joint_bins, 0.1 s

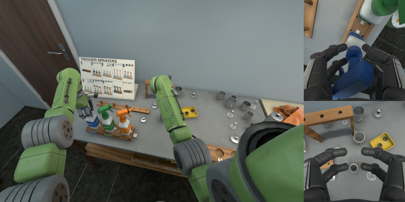R joints 5 -13 82 36 130 93 -79, 622 -338 201, 41 -40 -82, -70 -71 0, 25, tips 18 -21 131, 18 21 131, -18 21 131, -18 -21 131. L joints -6 56 22 12 35 -110 33, 696 129 170, 0 0 -100, -99 16 0, 30, tips 19 23 146, 18 -23 146, -18 -23 146, -18 23 147. Torso joints 766. Base. Head -22 48. Camera 109 -30 811, 62 -25 -74, -37 -93 0

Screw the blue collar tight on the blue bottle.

128 128 128 128 128 128 128 52 128 128 128 128 128 128 128 128 128 128 128 128 128 131 130 120 126 133 164 62 128 128 128 128 128 128 128 128 128 128 128 128 128 128 128 128 128 128
